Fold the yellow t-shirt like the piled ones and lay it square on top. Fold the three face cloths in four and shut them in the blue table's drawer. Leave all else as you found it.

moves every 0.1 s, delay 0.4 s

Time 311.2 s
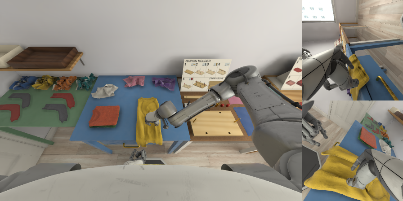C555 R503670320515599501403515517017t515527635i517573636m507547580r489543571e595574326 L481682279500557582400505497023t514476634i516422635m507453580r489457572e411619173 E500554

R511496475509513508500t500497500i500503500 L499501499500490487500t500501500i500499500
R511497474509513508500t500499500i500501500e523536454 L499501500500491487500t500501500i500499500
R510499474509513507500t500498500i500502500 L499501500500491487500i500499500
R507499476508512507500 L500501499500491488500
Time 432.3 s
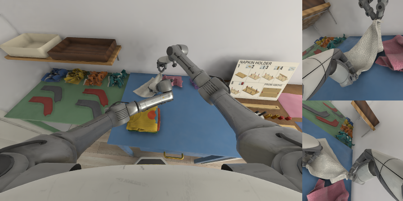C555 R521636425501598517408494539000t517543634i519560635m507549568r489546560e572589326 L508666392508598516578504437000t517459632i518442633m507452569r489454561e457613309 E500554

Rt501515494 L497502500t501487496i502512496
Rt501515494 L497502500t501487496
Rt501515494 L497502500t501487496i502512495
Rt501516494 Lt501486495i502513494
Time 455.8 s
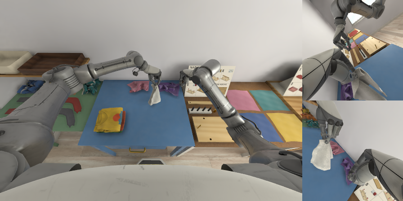C555 R553629378491600500460496592000t517541633i520554635m507547574r489545565e608618285 L510629379515599499401515498000t517458634i518440635m507452568r489453560e410574327 E500554

Lt501485494
Lt501484494
Ri501503500 Lt501484494
R498502496500501502500t500502499i500505501m500500501r500499501 L497499496499496500500t501484494
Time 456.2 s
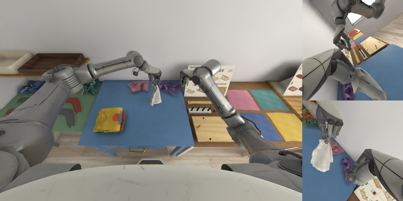C555 R553629378490600500460496592000t517541633i520554635m507547574r489545565e607618286 L509629379514599499401514498000t517458634i518440635m507452568r489453560e409574327 E500554

R495505494500502505500t500499499i500508501m500500504r500499504 L494499494499491500500t501484494
R493507492499502507500t499493500i499514502m500500506r500499505 L492499492499489500500t501484494
R493507492499503507500t499496500i498510501r500499505 L492498492499489499500t501484494
R494508492500503506500t499495501i498510501 L492499492498488499500t501484494
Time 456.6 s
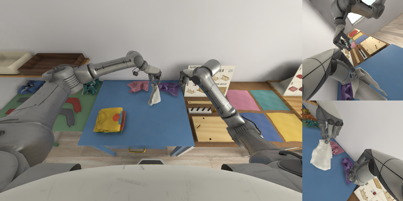C555 R553629378490600500460496592000t517541633i520554635m507547574r489545565e607618286 L509629379514599499401514498000t517458634i518440635m507452568r489453560e409574327 E500554

R494508492500502506500t500499501i498506500r500500501 L492500493498488500500t501484494
R494508492499502507500t500498501i499506499 L493500493498489500500t502484494
R495508493499503507500t500501500i499504499 L493499493498489500500t502484494
R494508493500503506500t500499500i499505498 L492499493499489500500t502484494
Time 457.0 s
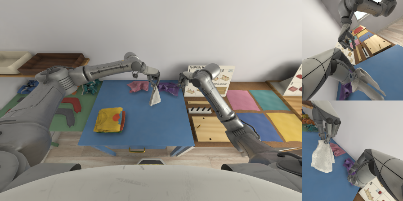C555 R551632376482598500464493593001t516536633i519561637m507547580r489544570e605622282 L507629377515599499402514484000t517458634i518440635m507452568r489453560e403574325 E500554

R494507492500502506500t500501500i499501499 L493499492499489500500t502484494
R494508492499502506500t499498500i499503499 L493500492498488499500t502484494
R494508492499503507500i499503500 L493499493498488499500t502484494
R494508492500503507500t500497500 L492500493499489500500t501484494
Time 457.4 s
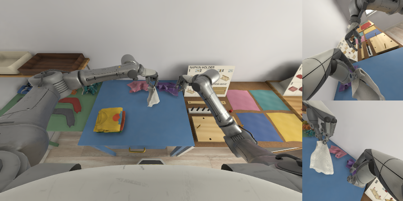C555 R548636373472596500468491594005t516535634i518564637m507547580r489543571e603626276 L504629375515599498407514467000t517458634i519440635m507452568r489453560e398576322 E500554

R494508493500502506500t500497500i500503500 L493500493499489500500t501484494
R495508493499502506500i500502500 L493500492498489500500t501484494
R494508492499503507500i500503500 L493499492498488500500t501484494
R494508492500503507500t500499500 L493499493498488500500t501484494
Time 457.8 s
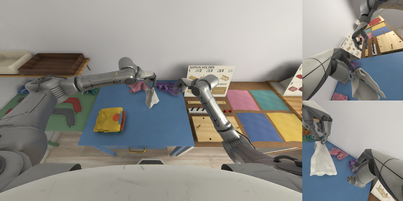C555 R545639370463593500473489596007t516534634i517567635m507547580r489543571e601630271 L501629372516599499414513451000t517458634i519441635m507452568r489453560e394580318 E500554

R494508492500503506500t500498500i500503500 L493500493498489500500t501484494
R494508492499502506500 L493499493499489500500t501484494
R494508492499502507500t500498500i500502500 L493499492499489500500t501484494
R494508492500503507500t500498500i500502500 L493500492498489500500t501484494
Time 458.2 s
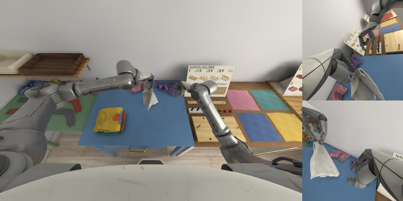C555 R543643368455589501477488597011t515531634i517570635m507547580r489543571e598634265 L498629370516599499424512437000t517458634i519441635m507452568r489453560e391586314 E500554

R494508493500503506500t499498500i499502500 L493500493498489500500t501484494e499506496
R495508493500502506500t499497500i499503500 L493499493498488500500t501484494
R495508492499502507500 L493499493499488500500t501484494
R494508492499503507500t500498500i500503500 L494499493499489500500t501484494
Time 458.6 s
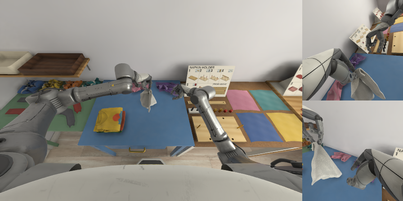C555 R540646365446584502482486597015t515529634i517573635m507547580r489543571e595637259 L495629367517599499435510424000t517458634i519441635m507452568r489453560e390590310 E500554

R494508492499503506500t500498500 L494500492498489501500t501484494
R494509492500502506500t499498500i500502500 L493499493498489501500t501484494
R494509492500502507500t500498500i500502500 L493499493498489500500t501484494
R494509492500503507500t500497500i500502500 L493500493498488500500t501484494
